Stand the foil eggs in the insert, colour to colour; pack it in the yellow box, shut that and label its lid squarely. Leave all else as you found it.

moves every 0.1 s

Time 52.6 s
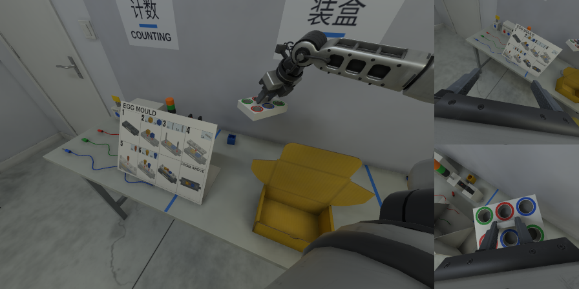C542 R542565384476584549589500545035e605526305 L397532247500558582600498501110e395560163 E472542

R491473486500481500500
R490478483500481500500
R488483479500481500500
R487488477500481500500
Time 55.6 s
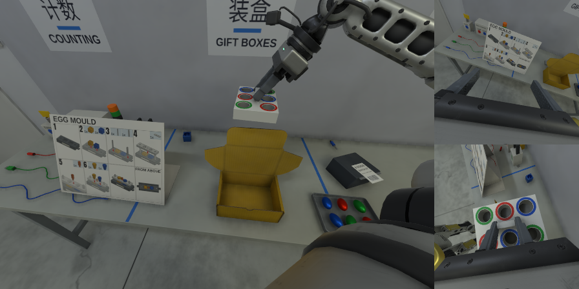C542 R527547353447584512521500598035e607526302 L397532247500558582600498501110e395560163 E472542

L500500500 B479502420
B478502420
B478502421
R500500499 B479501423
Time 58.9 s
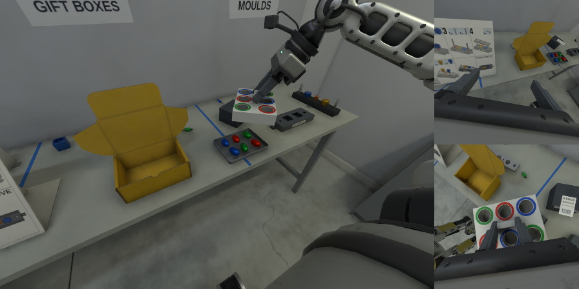C542 R526549353447584512521500598035e607526302 L397533247500558582600498502110e396562162 E472542

R500520500e500521500 L500520500e500520500
R500520500e500520500 L500520500e500520500
R500520500e500520500 L500520500e500521500
R500520500e500520500 L500521500e500521500
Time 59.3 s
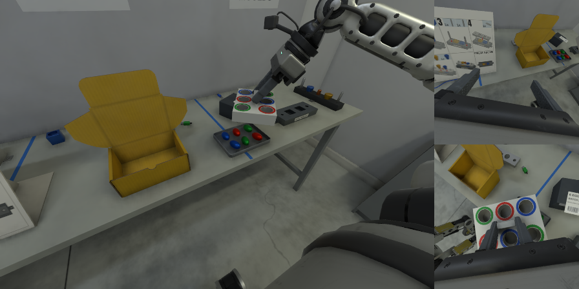C542 R526549353447584512521500598035e607526302 L397533247500558582600498502110e396562162 E472542

R500520500e500521500 L500521500e500521500
R500519500e500520500 L500519500e499519500
R500520500e500520500 L500519500e499519500
R500520500e500521500 L500520500e500520500
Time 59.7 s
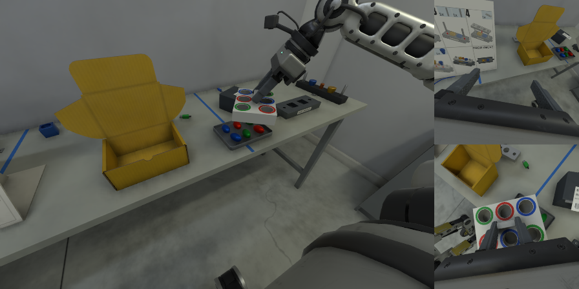C542 R526549353447584512521500598035e607526302 L397533247500558582600498502110e396562162 E472542

R500519500e500520500 L500520500e500520500
R500516500e500519500 L500517500e498517501
R500511500e499516501 L500512500e496513501
R500506500e499509501 L500506500e497507501
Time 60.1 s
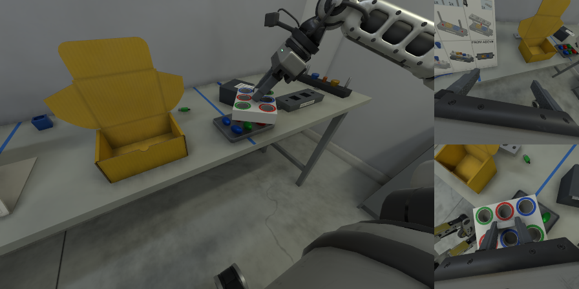C542 R526548353447584512521500598035e607526302 L397532247500558582600498501110e395561163 E472542

hold
hold
hold
hold
hold
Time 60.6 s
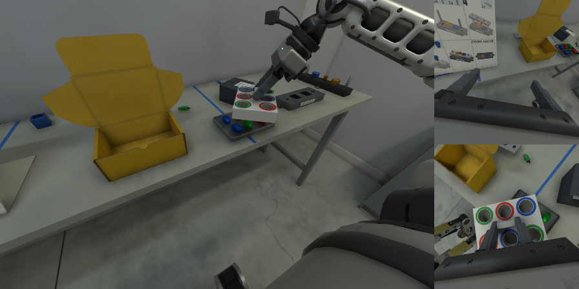C542 R526547353447584512521500598035e607526303 L397532247500558582600498501110e395560163 E472542

R494502498500497500500
R487504497500493500500
R478505496500488500500
R472507494500484500500
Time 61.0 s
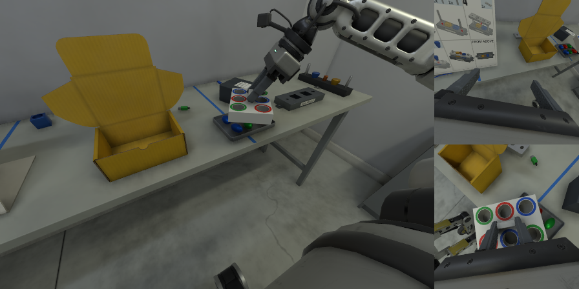C542 R521549352446584507512500599035e604524306 L397532247500558582600498502110e395560163 E472542

R469507493500482500500
R469507494500482500500
R469507494500483500500
R469508493500483500500
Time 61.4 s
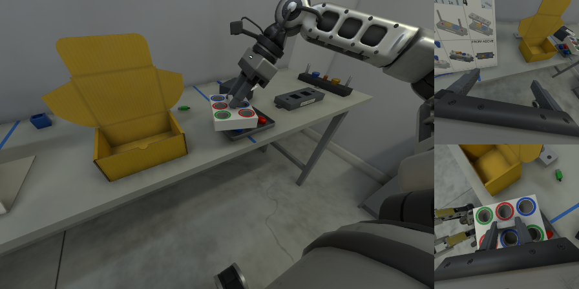C542 R507552349447584492485500599035e595521314 L397532247500558582600498502110e395560163 E472542

R469507493500482500500
R471508494500483501500e473495517
R475510495500485501500e475495514
R480512496500488500500
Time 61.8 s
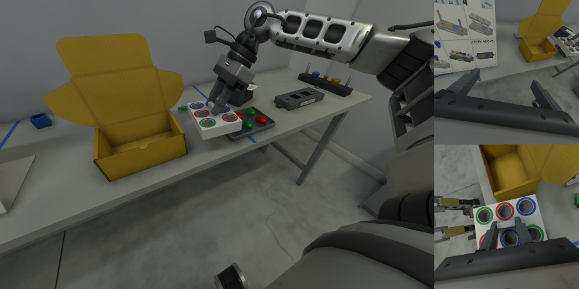C542 R495555347450584479461500592035e584519321 L397532247500558582600498502110e395560163 E472542

R486514497500492500500
R492517498500496500500
R497519499500498500500
R499521500
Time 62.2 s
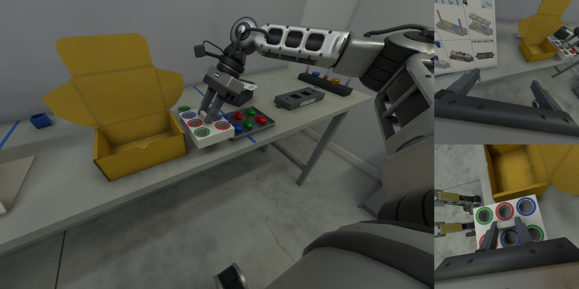C542 R491562346452584474453500588035e579521324 L397532247500558582600498502110e395560163 E472542

R500521500
R500521500
R500520500
R500518500
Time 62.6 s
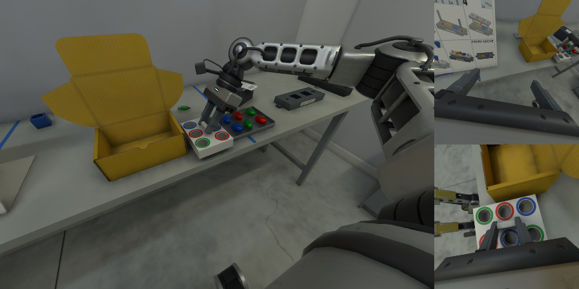C542 R491572346452584474453500588035e579524324 L397532247500558582600498501110e395560163 E472542

R501513500
R501508500500500500516
R500504500
hold
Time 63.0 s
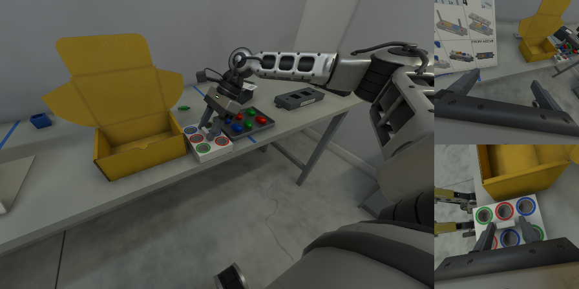C542 R491575346452584474453500588051e580526325 L397532247500558582600498501110e395560163 E472542

hold
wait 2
R502492501
R504483502500500500496
R506474504500502500500
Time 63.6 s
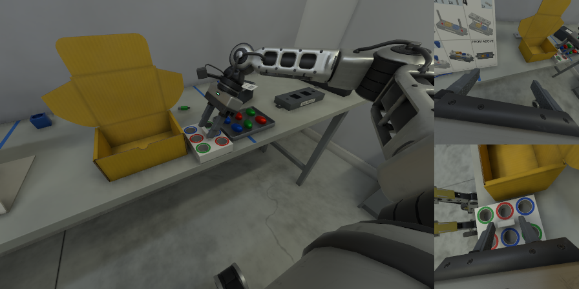C542 R492572346452584474453500588047e580525324 L397532247500558582600498502110e395560163 E472542

R509472504500504500500
R511478504500509501500
R513487504500514502500e520495488
R514493504501517502500
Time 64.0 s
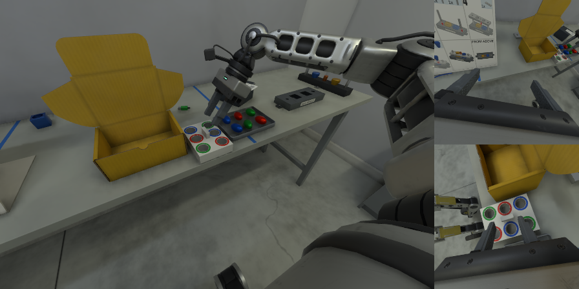C542 R496563348448583481465499594047e586522321 L397532247500558582600498501110e395560163 E472542

R515497504501518502500
R515498504501518502500
R515498504500519502500
R515498504500519502500
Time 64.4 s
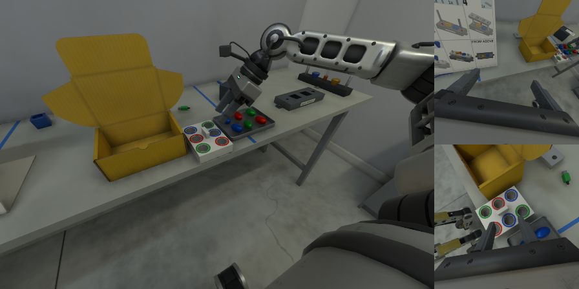C542 R502562350443582495488497599047e595524314 L397532247500558582600498501110e395560163 E472542

R516498505501519502500
R516497505501519502500
R516497504500519502500
R516497504501519502500
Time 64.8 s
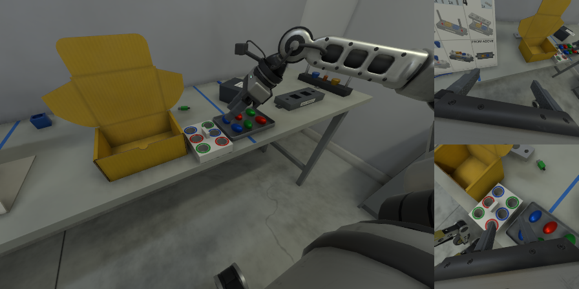C542 R509561352442580515520497598047e603526307 L397532247500558582600498501110e395560163 E472542

R517498505501519502500
R517498505500518502500
R517498504500518502500
R517498504501519502500
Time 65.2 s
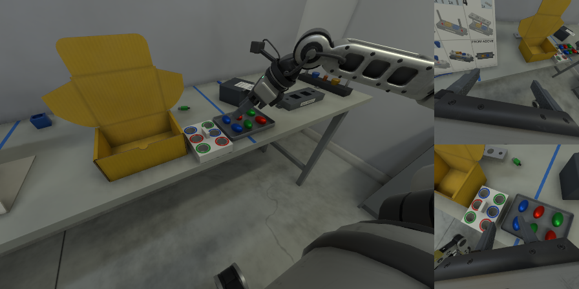C542 R516560353445578529543497590047e608529301 L397532247500558582600498501110e395560163 E472542

R517497504501519502500
R517497504500519502500
R518498504500519501500
R518498504501519501500
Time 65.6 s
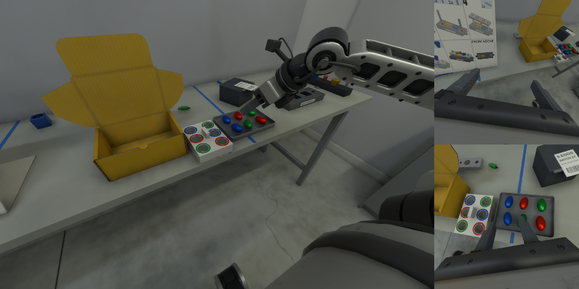C542 R524559355455576546570498572047e611531296 L397532247500558582600498501110e395560163 E472542

R518498504501519502500
R516498503500517502500
R514498502500514502500
R509499501500509501500
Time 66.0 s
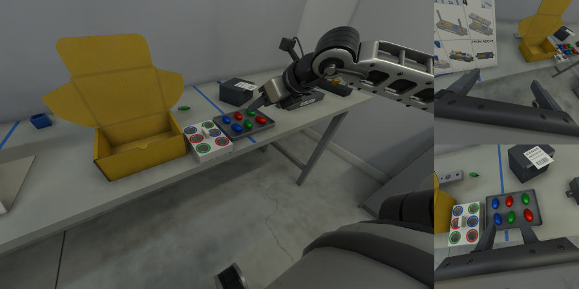C542 R531558356465575557585500552047e613532293 L397532247500558582600498501110e395560163 E472542

R505500501500505500500
R502500501500503500500
hold
R501500500
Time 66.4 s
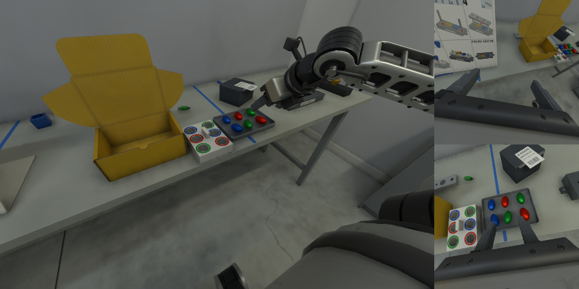C542 R533557357468574559588500547047e613532293 L397532247500558582600498502110e395560163 E472542

hold
hold
hold
R498504502500503500494
R496509504500506500500
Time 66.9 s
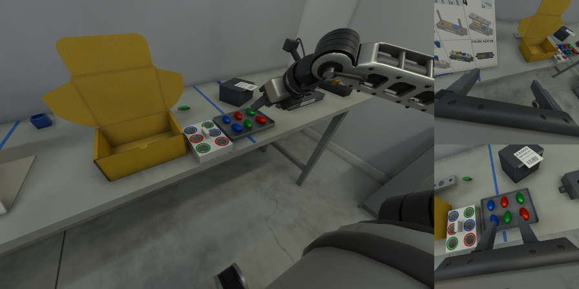C542 R532559357470574560590500545041e613532294 L397532247500558582600498502110e395560163 E472542

R494516507500509500500
R492521509500512500500
R492522510500512500500
R493518508500510500500
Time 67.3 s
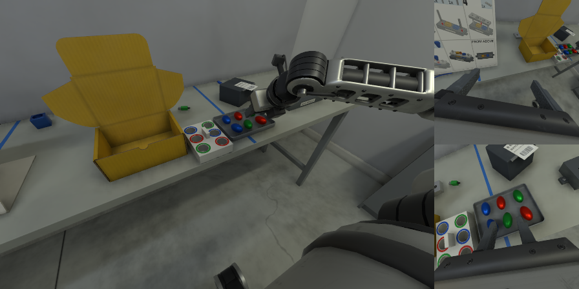C542 R530566361479575563595500531041e609530300 L397532247500558582600498502110e395560163 E472542

R496511505501507500500
R498506502
R499503501500502500500
R499502501e497496502
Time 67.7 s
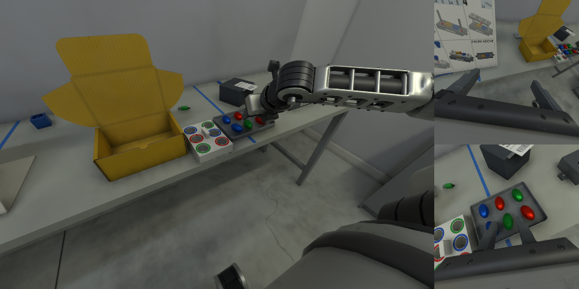C542 R528570362484574565597500524041e606530304 L397532247500558582600498502110e395560163 E472542

hold
hold
hold
hold
R501488504500499500500
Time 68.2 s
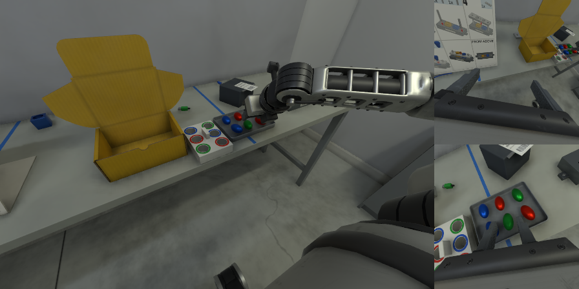C542 R528570362484574565597500524041e606529304 L397532247500558582600498502110e396561163 E472542

R503477510500496500500
R506479520500491500500
R509489530500487500500
R511500536500485500500 L500500500
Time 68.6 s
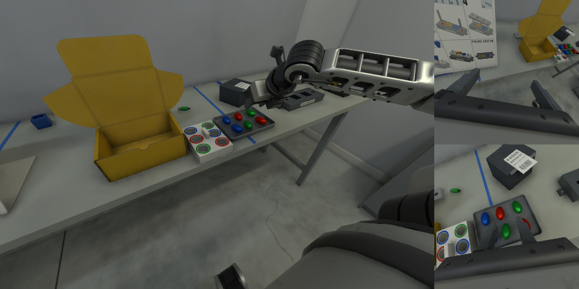C542 R531563371476574562593500535041e607529302 L397532247500558582600498501110e396561163 E472542

R511510534500485500500
R508517526500488500500
R505519517500493500500
R503513509
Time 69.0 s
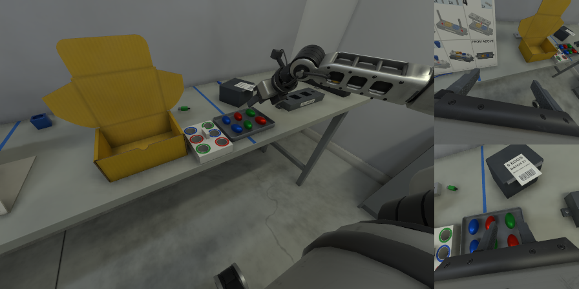C542 R534569382466575557586500551041e607530303 L397532247500558582600498502110e396561163 E472542

R502506504501499500500
R500502501
hold
hold
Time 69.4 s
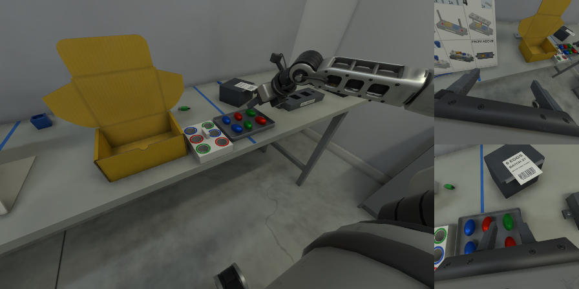C542 R535570383465574557586500552041e607530303 L397532247500558582600498502110e396561163 E472542

hold
R499506502
R498514504500499500500
R497522506
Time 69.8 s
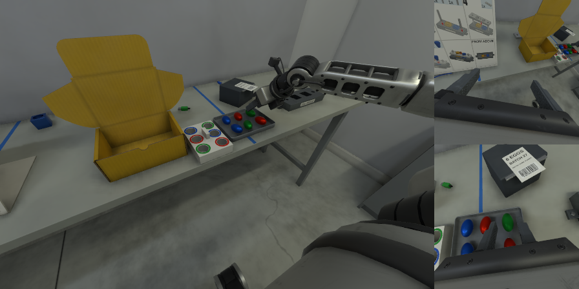C542 R534574384465574557585500552041e606530303 L397532247500558582600498502110e396561163 E472542

R496525506500499500500
R496521505
R498514504
R499506502
